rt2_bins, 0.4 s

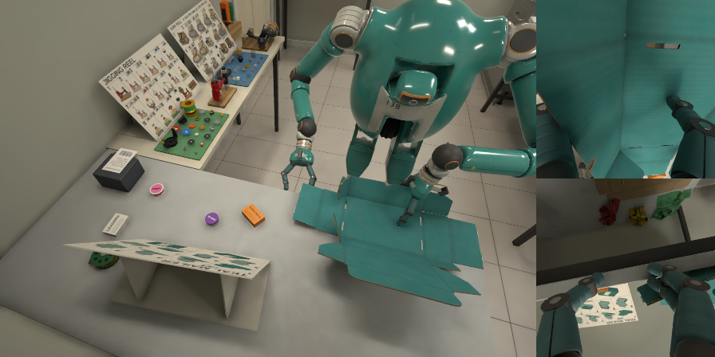R 393 -298 772, 88 8 -47, -2 99 15, 60, tips 0 -39 145, 12 38 147, -12 39 147. L 382 53 790, 10 -22 -97, 99 4 10, 113, tips 0 66 145, 12 -64 146, -12 -63 147. Base. Camera 1007 -167 1580, -60 -23 -77, -32 95 -4

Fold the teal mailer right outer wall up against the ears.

0 133 143 184 145 141 150 133 128 128 128 128 128 128 128 127 127 128 128 128 128 128 128 53 128 126 129 128 128 128 128 128 128 128 128 128
